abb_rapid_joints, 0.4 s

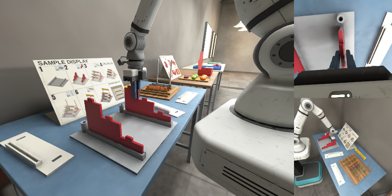R joints -12 29 120 0 31 -4, 499 90 914, 0 0 -100, 27 -96 0, 17. Torso joints 535. Base. Camera 42 450 1100, 69 -65 -32, -68 -73 1
MoveAbsJ [-11.7,28.9,120.4,-0.1,30.8,-4.2], vmax, fine, tool0;
g_MoveTo 16.8;
Set_torso [534.6];
Set_base [0.0,0.0,0.0];

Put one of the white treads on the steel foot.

MoveAbsJ [-11.6,22.9,119.3,-0.1,37.7,-4.3], vmax, fine, tool0;
